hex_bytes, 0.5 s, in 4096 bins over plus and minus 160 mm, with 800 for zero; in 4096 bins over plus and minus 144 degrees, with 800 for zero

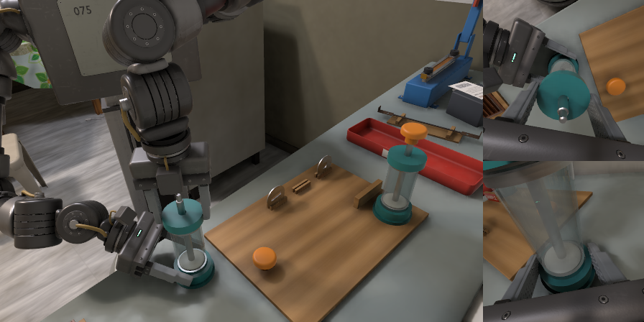R -119 516 411, 91 39 -16, -17 0 -98, 67. L -117 392 411, 1 100 0, 100 -1 7, 67. Camera 544, -3 58 81, 100 5 0

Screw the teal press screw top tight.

8008008008008008007268007FF80D8017FEA0E711
